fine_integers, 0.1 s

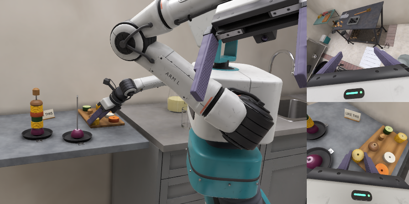R 535 -494 34, 62 -32 -71, -46 -89 0, 45. L 131 486 424, 24 71 -66, 78 -55 -31, 128. Base. Camera 243 891 494, 1 -97 -25, -100 -3 6
53487,-49400,3415,26720,-6542,10941,4527,13147,48627,42354,-22067,-9623,-7318,12800,0,0,0

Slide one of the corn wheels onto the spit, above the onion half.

53505,-49218,4317,26721,-6545,10941,4365,13146,48628,42352,-22067,-9624,-7318,12800,-16,3,-2
